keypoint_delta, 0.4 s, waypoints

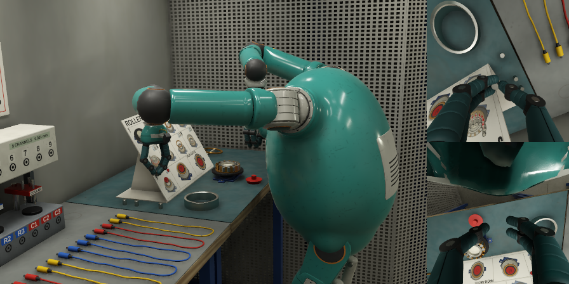R 129 401 1643, -1 100 -1, -50 -1 -87, 28, tips 0 -23 146, 12 22 147, -12 22 147. L -196 461 1554, -2 100 0, -82 -1 -58, 1, tips 0 9 145, 12 -6 146, -12 -12 147. Base. Camera 577, -1 24 97, 100 3 0

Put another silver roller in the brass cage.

R500500500497500497502500505t500500500i500500500m500500500 L582510622505500509502500494t500492497i500503499m500510496 B500500500
